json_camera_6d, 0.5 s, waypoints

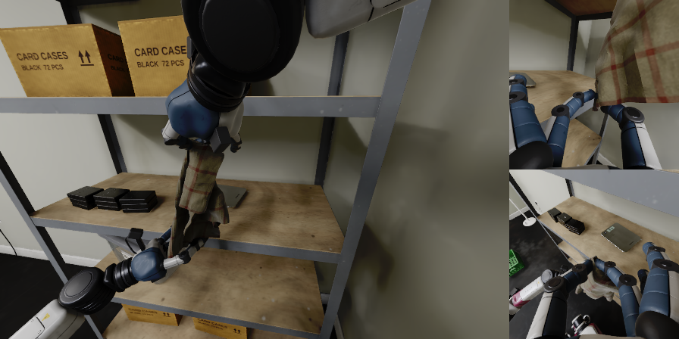R -111 -49 309, -47 26 84, 82 -22 52, 0, tips 0 -9 145, 23 78 145, 0 6 148, -23 78 145. L -148 185 447, 88 -33 35, 43 23 -87, 0, tips 0 9 146, 23 -97 133, 0 -6 148, -23 -97 133. Camera 1363, 0 -93 -38
{"right": {"position": [-0.111, -0.049, 0.309], "rotation": [-0.319, -0.941, 0.112, 0.824, -0.217, 0.523], "gripper": 0.000, "thumb": [0.000, -0.009, 0.145], "index": [0.023, 0.078, 0.145], "middle": [0.000, 0.006, 0.148], "ring": [-0.023, 0.078, 0.145]}, "left": {"position": [-0.148, 0.185, 0.447], "rotation": [-0.205, -0.917, -0.343, 0.430, 0.231, -0.873], "gripper": 0.000, "thumb": [0.000, 0.009, 0.146], "index": [0.023, -0.097, 0.133], "middle": [0.000, -0.006, 0.148], "ring": [-0.023, -0.097, 0.133]}}

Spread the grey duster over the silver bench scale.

{"right": {"position": [-0.116, -0.034, 0.341], "rotation": [-0.355, -0.929, 0.104, 0.788, -0.237, 0.569], "gripper": 0.000, "thumb": [0.000, 0.021, 0.126], "index": [0.023, 0.078, 0.145], "middle": [0.000, -0.040, 0.112], "ring": [-0.023, 0.078, 0.145]}, "left": {"position": [-0.220, 0.175, 0.413], "rotation": [-0.164, -0.986, -0.042, 0.393, -0.027, -0.919], "gripper": 0.000, "thumb": [0.000, -0.021, 0.126], "index": [0.023, -0.086, 0.142], "middle": [0.000, 0.039, 0.113], "ring": [-0.023, -0.086, 0.142]}}
